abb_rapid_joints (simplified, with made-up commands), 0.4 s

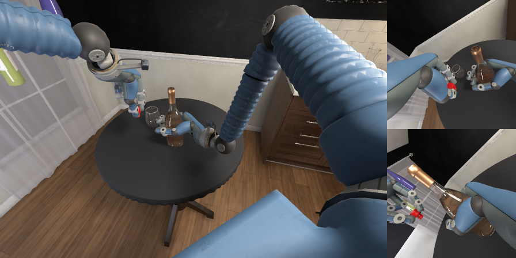R joints 110 28 6 113 -47 75 71, 710 -217 118, 45 88 -14, 89 -45 -1, 19, tips 27 50 195, 37 107 197, 8 84 197, -22 95 193. L joints 121 6 61 89 88 47 -116, 715 -131 241, 1 1 -100, -91 42 0, 18, tips 26 -55 197, 42 -98 199, 11 -100 199, -19 -69 90. Torso joints 331. Camera 98 -47 615, 67 -38 -64, -50 -87 0
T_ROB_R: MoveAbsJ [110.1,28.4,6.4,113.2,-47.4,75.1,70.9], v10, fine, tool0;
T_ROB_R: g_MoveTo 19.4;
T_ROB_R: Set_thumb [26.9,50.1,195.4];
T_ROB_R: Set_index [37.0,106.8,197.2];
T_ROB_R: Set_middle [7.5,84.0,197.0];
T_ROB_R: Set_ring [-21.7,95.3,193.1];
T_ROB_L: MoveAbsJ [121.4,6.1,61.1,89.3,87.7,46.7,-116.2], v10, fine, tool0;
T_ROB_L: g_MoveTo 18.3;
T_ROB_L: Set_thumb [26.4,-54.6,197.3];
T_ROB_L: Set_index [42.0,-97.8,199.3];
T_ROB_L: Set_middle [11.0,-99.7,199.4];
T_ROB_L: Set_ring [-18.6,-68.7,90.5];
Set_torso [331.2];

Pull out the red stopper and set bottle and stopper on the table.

T_ROB_R: MoveAbsJ [111.3,28.0,5.6,114.0,-46.6,74.0,70.2], v20, fine, tool0;
T_ROB_R: g_MoveTo 4.4;
T_ROB_R: Set_thumb [31.2,72.4,189.2];
T_ROB_R: Set_index [36.9,99.0,196.1];
T_ROB_R: Set_middle [7.8,78.6,195.2];
T_ROB_R: Set_ring [-21.7,95.2,193.1];
T_ROB_L: MoveAbsJ [115.3,5.5,55.1,91.7,75.3,40.7,-105.0], v300, fine, tool0;
T_ROB_L: g_MoveTo 3.4;
T_ROB_L: Set_thumb [29.4,-84.4,186.4];
T_ROB_L: Set_index [39.3,-83.3,194.3];
T_ROB_L: Set_middle [10.3,-84.4,193.0];
T_ROB_L: Set_ring [-18.6,-68.0,91.0];
